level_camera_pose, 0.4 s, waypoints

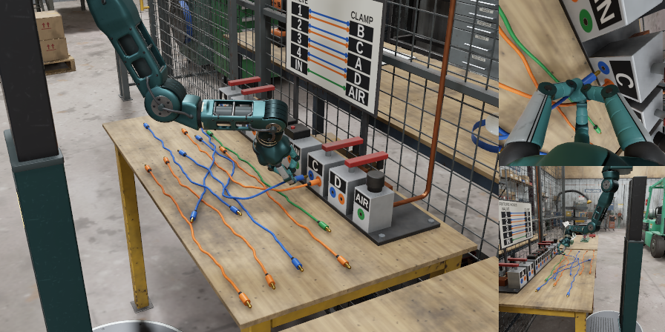R 104 725 1419, 47 84 27, 79 -27 -54, 5, tips 0 -8 151, -10 -6 133, -11 6 151. Base. Camera 1605, -1 44 90, 100 2 0
R526681605547584527579473446005t500500500i500500500m500500500 B500500500

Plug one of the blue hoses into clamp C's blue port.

R529681606548584527579472445001t500515491i501501501m517491489 B500500501
